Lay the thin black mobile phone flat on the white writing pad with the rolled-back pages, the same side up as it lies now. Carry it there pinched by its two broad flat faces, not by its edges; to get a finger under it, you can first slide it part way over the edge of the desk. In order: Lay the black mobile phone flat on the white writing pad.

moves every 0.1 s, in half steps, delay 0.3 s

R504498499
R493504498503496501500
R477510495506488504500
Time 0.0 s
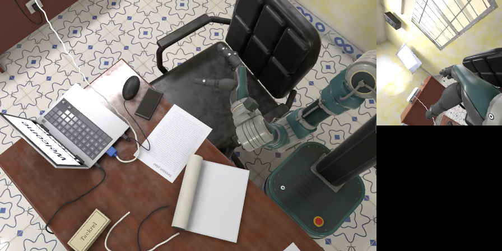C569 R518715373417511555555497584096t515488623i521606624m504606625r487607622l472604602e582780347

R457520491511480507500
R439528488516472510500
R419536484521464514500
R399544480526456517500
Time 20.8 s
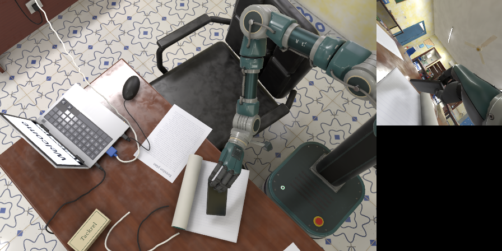C569 R530794307448560440499429430005t515541623i521562625m504561625r488559622l473560609e558728415

hold
R504502501
R504510501499500498500
R505518503
R504522505497502499500
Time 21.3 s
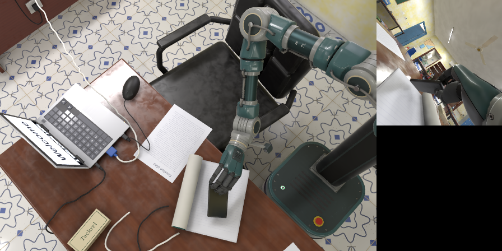C569 R530795306448560439499429430005t515541623i521562625m504561625r488559622l473560609e558728415

R504524507497502499500
R504524507
R504520507499500498500
R504516505
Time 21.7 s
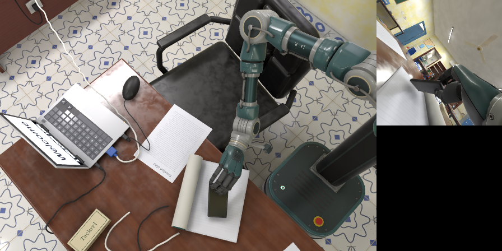C569 R530799307448560439498428431005t515541623i521562625m504561625r488559622l473560609e558731414

R501512504
hold
R503500501
hold
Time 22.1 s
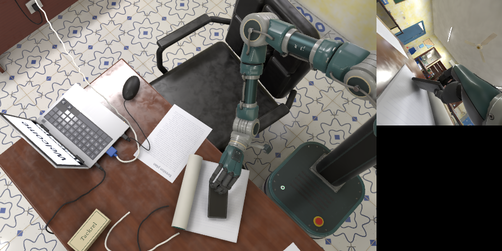C569 R530803308449560439497428431006t515540624i521561625m504560625r488558622l473560609e559734414

hold
R502500499t499515494i499490496m500496498r500497499
R502500499501502497500t499505498i500497499m500499499r500499500
R501500497504504492500t500499500i500501500m500501500r500501500
R501500497505504488500t500499500i500502500m500502500r500502500l500502500
R499502498507504483500t500499500i500502500m500502500r500502500l500503500
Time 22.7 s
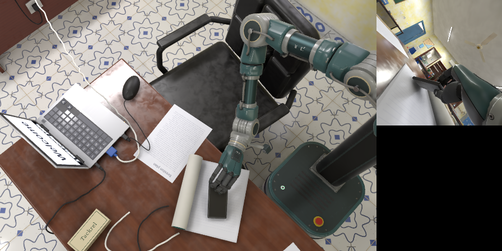C569 R530803309449561439496428431007t515539624i521561625m504560624r488558622l473560609e559734414

R495504497508506479500t500499499i500503500m500503500r500503500l500504500
R492506496509508476500t500493499i500505500m500506500r500507500l500507500
R492508496509508474500t500486500i500508500m500509501r500509500l500509500
R496510501510508474500t500485500i500506500m500506501r500509500l500508500e492486496
